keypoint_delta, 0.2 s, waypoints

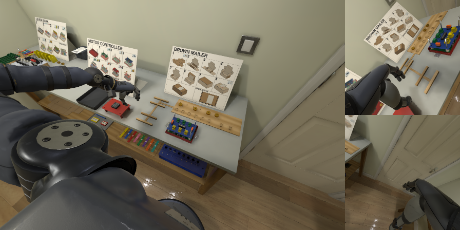R 545 291 -116, 0 100 0, 62 0 78, 96, tips 15 -12 123, 21 106 124, 4 106 125, -13 107 122, -28 104 102. L -217 490 501, -1 100 5, -76 3 -64, 50, tips 15 -14 125, 24 -79 126, 6 -80 126, -10 -40 66, -21 -39 59. Base. Head 38 50. Camera 622, 0 77 64, 100 0 0

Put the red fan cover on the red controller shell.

R500500500 L452500522508499491487501500t500500500i501500500m501500500r500500500l500499499 B500500500 E499500
